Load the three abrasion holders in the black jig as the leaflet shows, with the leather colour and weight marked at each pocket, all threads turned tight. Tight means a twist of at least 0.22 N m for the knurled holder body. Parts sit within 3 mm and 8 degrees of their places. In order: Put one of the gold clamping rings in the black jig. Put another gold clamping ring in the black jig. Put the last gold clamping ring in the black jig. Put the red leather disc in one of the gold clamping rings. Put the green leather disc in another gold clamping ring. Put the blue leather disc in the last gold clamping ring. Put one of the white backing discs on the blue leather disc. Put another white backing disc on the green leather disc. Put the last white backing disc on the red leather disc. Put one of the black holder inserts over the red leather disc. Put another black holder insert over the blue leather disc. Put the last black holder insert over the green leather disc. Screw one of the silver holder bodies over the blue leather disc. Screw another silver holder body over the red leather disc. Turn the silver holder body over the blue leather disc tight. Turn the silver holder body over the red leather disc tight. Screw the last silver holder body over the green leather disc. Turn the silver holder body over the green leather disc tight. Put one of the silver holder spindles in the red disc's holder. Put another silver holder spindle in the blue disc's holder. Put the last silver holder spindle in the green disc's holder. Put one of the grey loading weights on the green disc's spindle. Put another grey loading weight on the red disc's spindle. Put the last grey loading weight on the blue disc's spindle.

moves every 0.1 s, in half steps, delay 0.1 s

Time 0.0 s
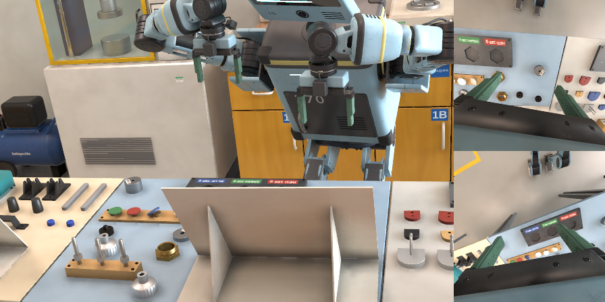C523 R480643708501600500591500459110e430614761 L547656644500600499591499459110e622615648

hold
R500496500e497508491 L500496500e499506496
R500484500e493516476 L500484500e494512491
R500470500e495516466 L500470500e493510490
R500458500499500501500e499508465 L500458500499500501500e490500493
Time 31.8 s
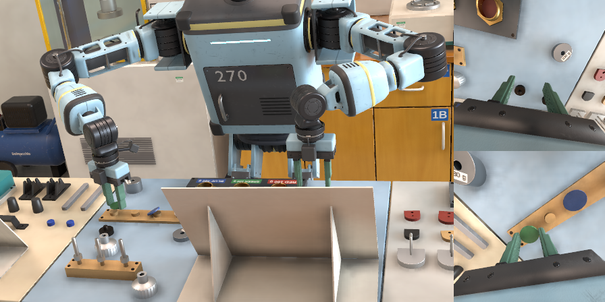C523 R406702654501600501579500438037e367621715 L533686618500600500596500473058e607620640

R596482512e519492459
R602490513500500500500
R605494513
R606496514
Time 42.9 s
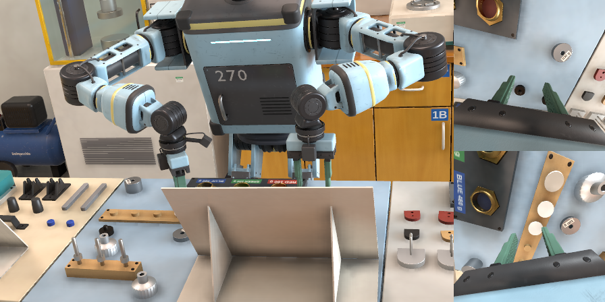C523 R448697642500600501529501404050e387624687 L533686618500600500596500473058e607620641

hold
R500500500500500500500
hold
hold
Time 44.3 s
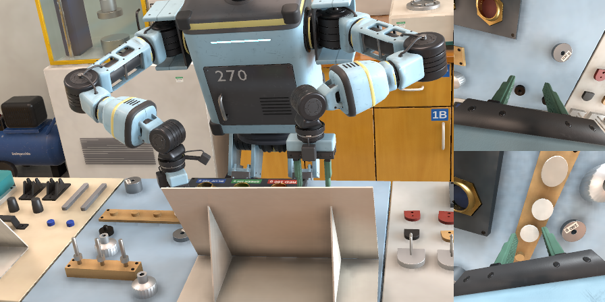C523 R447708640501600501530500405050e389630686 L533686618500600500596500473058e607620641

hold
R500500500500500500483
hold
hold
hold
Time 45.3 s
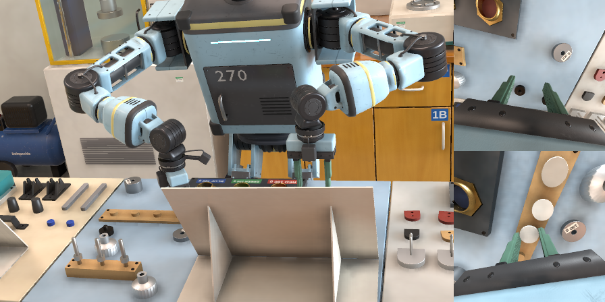C523 R448705641501600500530500405037e388629687 L533686618500600500596500473058e607620641

R528466557
R536476571
R539486580e497494500
R540492581
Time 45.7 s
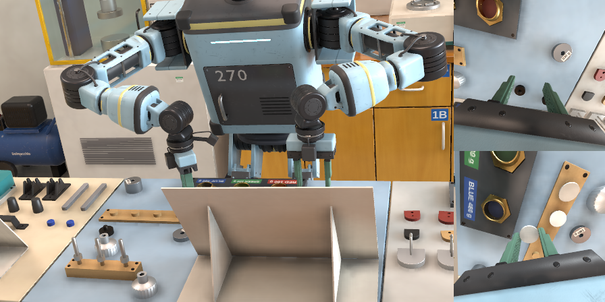C523 R455699656501600500530500405037e386627688 L533686618500600500596500473058e607620640

R539492577
R530494560
R521498541
R511498523
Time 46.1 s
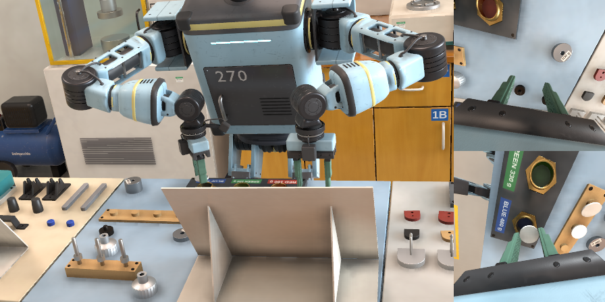C523 R462698669501600501530500405037e387628687 L534686618500600500596500473058e607620640

hold
hold
hold
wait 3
R500518500
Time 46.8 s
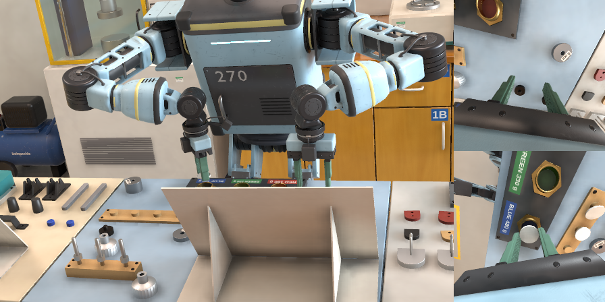C523 R462697670501600501530501405037e388628687 L534686618500600500596500473058e607620640

R499532499
R497534500
R497528500
R500516500
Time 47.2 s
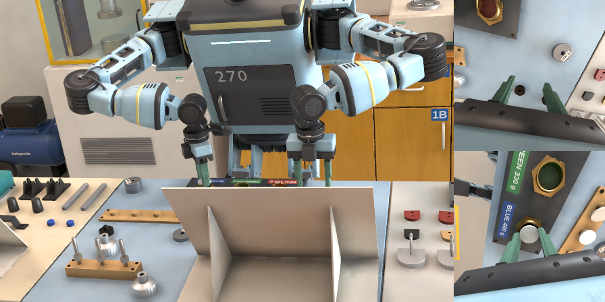C523 R462703670501600501530501405037e388632687 L533686618500600500596500473058e607620640

hold
hold
R500504500500500500513 L482504504500504500500
R500500500 L457506508500510500497
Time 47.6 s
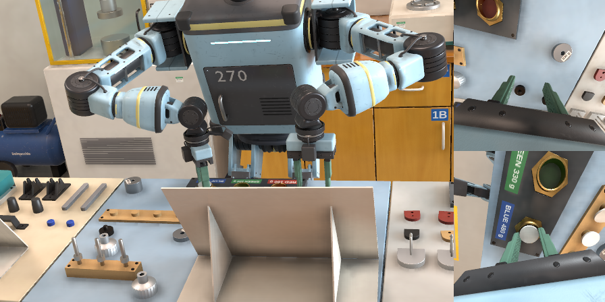C523 R462704670501600501530500404037e388632687 L533686618500600500596500473058e605620640

R494486500500496500500 L433508512499514499500
R486466500500490500500 L415508516500518500500
R459456498500476500500 L402510520500522500500
R432458496500460500500e447450546 L402512520500522500500e408506472
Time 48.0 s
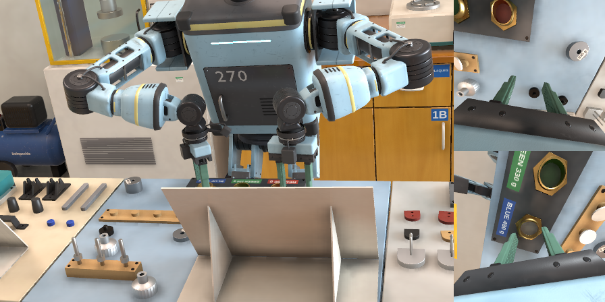C523 R460700670500600500535500406050e384628690 L517688622500600500592500462055e590622633

R415466496500448500500e440452562 L401512521500522500500
R407472496500444500500e443462573 L402512520500522500497
R402478497501442501500e445470579 L402514520500522500500
R402480495501440501500e454476579 L402510520499524501500
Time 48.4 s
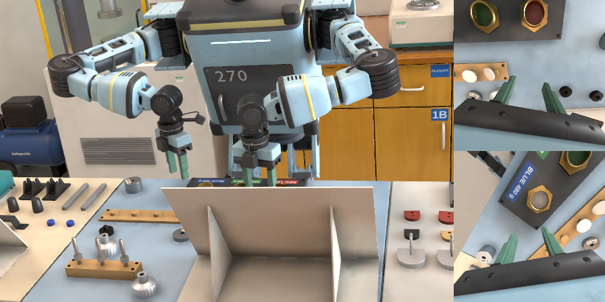C523 R440692669500600500568500427050e372619706 L496691626501600500584499446052e568624630

R404482496500440500500e461482580 L402512520499524501500
R408482495500442500500e468482573 L401512519499522501500
R425486498501454501500 L404512519500522500500
R448490498501468501500 L409510519500520500500
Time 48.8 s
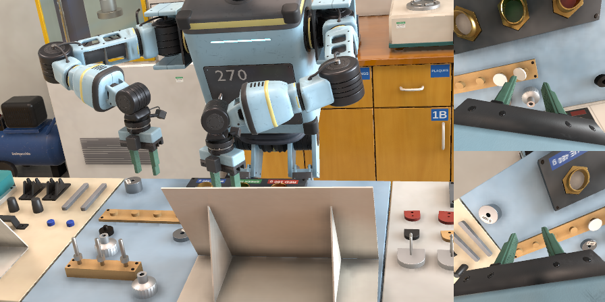C523 R420689668501600500593500462050e365615721 L474694631501600499574499432052e547626632

R475494497500482500500 L428508515499516501500
R493498499 L450506509499512501500
L476502504
L493500501
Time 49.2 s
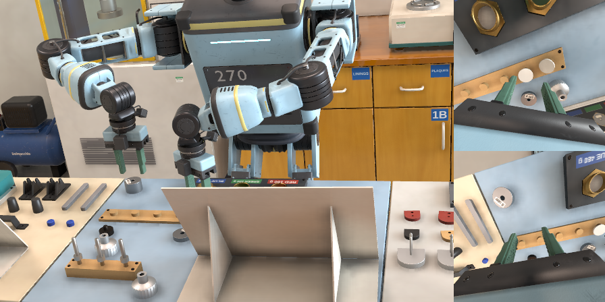C523 R415687668501600501596499473050e364615724 L460695634501600499566499425052e535628636

hold
hold
hold
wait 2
L500514500
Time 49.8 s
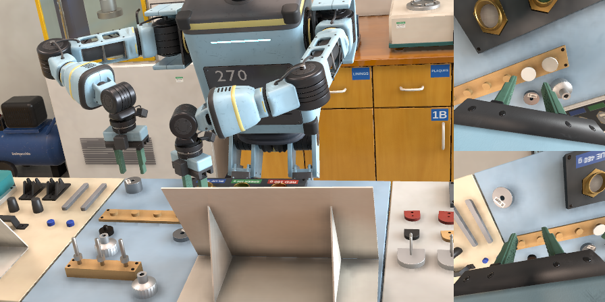C523 R415687668500600501596500473050e364615724 L460695634501600499566499425052e535628636

L499530501
L499540501
L497542500
L499538501
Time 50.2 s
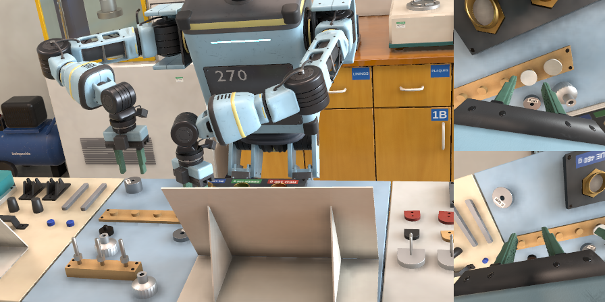C523 R415687668500600501596500473050e364615724 L459703634501600499566499425052e534632637

L501530501
L500514500
hold
hold
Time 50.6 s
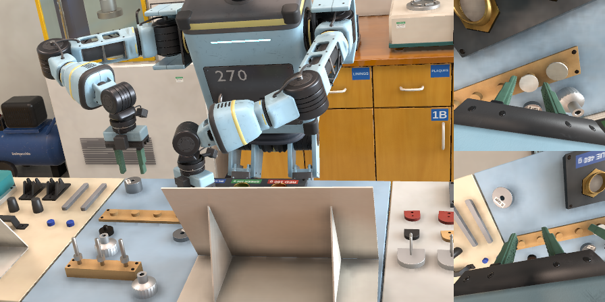C523 R415687668500600501596500473050e364615724 L459707634501600499566499425052e534634638

L500500500500502500481
hold
hold
hold
hold
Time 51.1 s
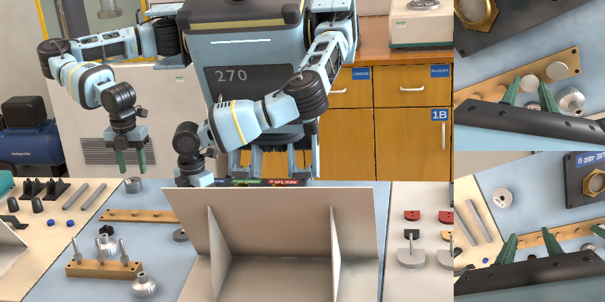C523 R415687668501600501596500473050e364615724 L459707634501600499565499424037e534634638

hold
L501478501
R501500499500502500500 L507456507
R516502490504512499500 L528450529
R534508481509524497500 L550456552
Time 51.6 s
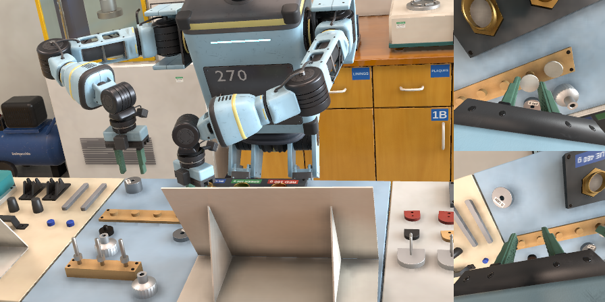C523 R416688667501600502595499469050e364615722 L462699637500600499565499424037e537630636

R554512467513540496500 L567474566
R571514456516552493500 L574490573
R581516451517556489500e543514418 L577502576
R583516450517558486497e545512426 L575504574
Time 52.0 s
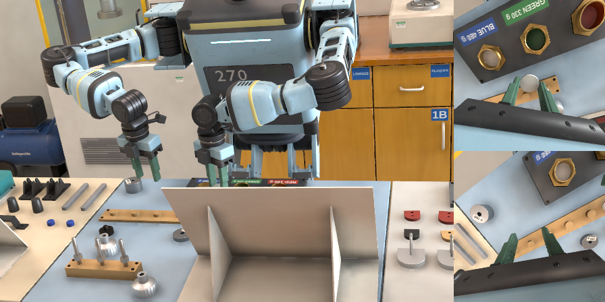C523 R431691659509599512578500438050e372618705 L477696652500600498565499424037e550628632

R583516447513560485500 L561502563
R585518447512560483500 L543502544
R584516446510560482500 L521502521
R583516444509558480500 L507502507
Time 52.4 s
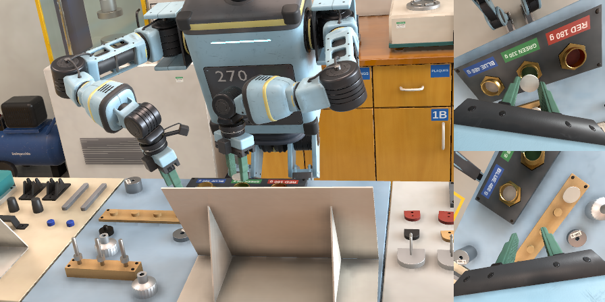C523 R449694647527595514542501409047e381623692 L487697662500600498565499424037e556629631

R581516443504558479500
R578514446503556480500e530524476
R561510457502546484500
R541506468499532487500
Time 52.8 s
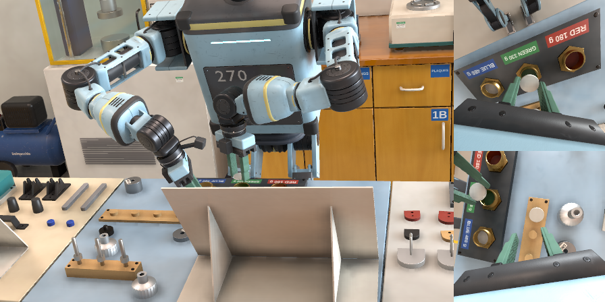C523 R466697635543590503504502400047e388629686 L487696662500600499565499424037e556628631

R521504482497516494500
hold
R500500500499500499500
hold
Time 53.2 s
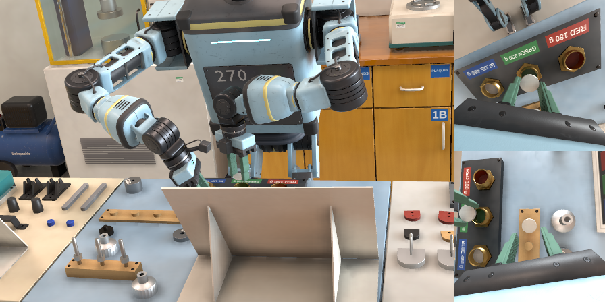C523 R468698633546589499496501400047e389630686 L487697662500600499565499424037e556629631

hold
hold
hold
R506512500 L500516500500498500500
R513526502499500501500 L499532501
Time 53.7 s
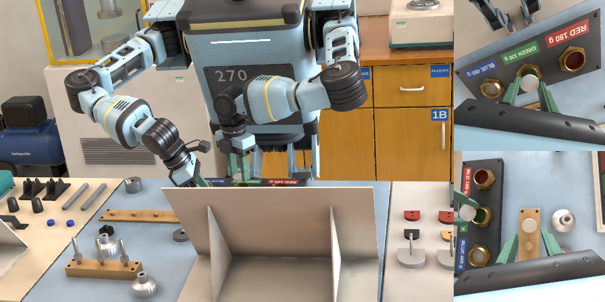C523 R469699633546589499496501400047e389630686 L487698662500600499566499425037e556629631

R518536502 L500534503
R518536499497502500500 L500526500
R516534499 L500514500
R513524499 L500504500
